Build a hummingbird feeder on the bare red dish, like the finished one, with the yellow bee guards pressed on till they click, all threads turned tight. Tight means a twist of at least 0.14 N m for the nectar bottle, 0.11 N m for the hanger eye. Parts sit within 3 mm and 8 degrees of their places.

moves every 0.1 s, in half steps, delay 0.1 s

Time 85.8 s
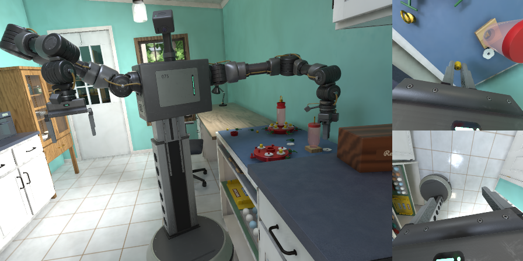C514 R394544434500600500410500456110e346458468 L647590505501600500572499570016e626502559

L416488442500524500500e493476457
L422488451500520500500e491486460
L434490459499516503500e492492466
L446492467499514503500
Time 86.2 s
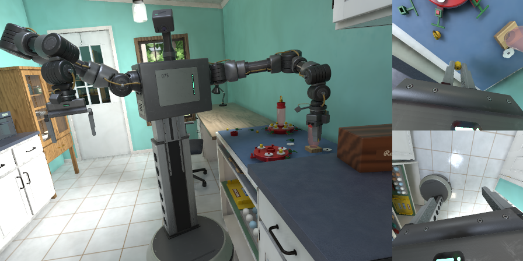C514 R394544434500600500410500456110e346458468 L630588494501600500582499558016e625498551

L464494478
L477496486500504500500
hold
L497500499500502500500
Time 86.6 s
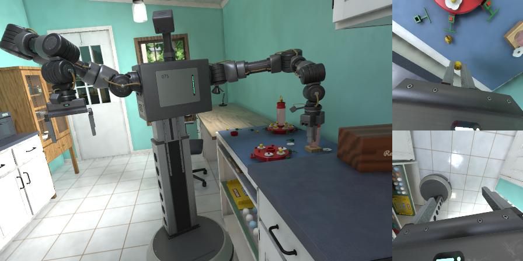C514 R394544434500600500410500456110e346458468 L623587489500600500585500553016e624497546

hold
hold
L500500500 B499500504
B494500514
B488500530
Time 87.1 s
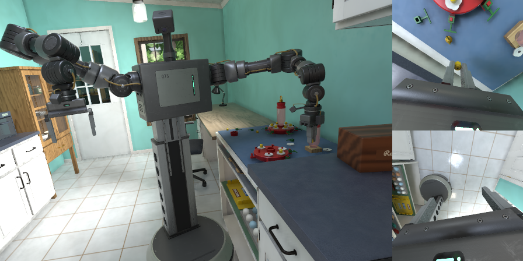C514 R395544434500600500410500456110e346458468 L624587490500600500585500553016e624497547

R502498504 L501500506 B482499545
L502498510 B477499557
B473499564
R501498502 B471498568
